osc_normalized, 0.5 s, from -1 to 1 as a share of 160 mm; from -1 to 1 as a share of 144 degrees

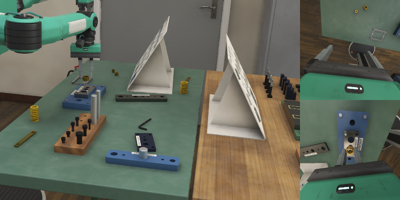R 515 -79 102, 1 1 -100, -98 -21 -1, 24. L 402 342 232, 0 -1 -100, 0 -100 1, 110. Base. Camera 931 -1635 582, -10 94 -34, 99 12 5

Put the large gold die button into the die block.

[-0.013, -0.105, -0.173, 0.000, 0.003, 0.006, 1.00, 0.000, 0.000, 0.000, 0.000, 0.000, 0.000, -1.00, 0.000, 0.000, 0.000]
